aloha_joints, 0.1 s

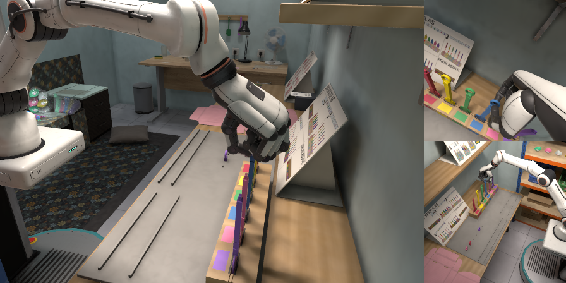R joints 18 44 51 3 66 -39, 836 -152 1024, -6 18 -98, 100 -2 -7, 0, tips 24 53 154, 26 78 157, 10 64 89, -14 61 79, -31 59 72. Torso joints 472. Base. Camera 864 -710 1315, -19 89 -42, 98 22 3
[0.316, 0.771, 0.893, 0.058, 1.145, -0.677, 0.00, 0.024, 0.053, 0.154, 0.026, 0.078, 0.157, 0.010, 0.064, 0.089, -0.014, 0.061, 0.079, -0.031, 0.059, 0.072, 0.472, 0.000, 0.000, 0.000]

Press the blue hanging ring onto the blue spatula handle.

[0.316, 0.767, 0.910, 0.067, 1.129, -0.678, 0.00, 0.025, 0.060, 0.151, 0.028, 0.068, 0.151, 0.010, 0.064, 0.088, -0.014, 0.061, 0.079, -0.031, 0.059, 0.072, 0.472, 0.000, 0.000, 0.000]
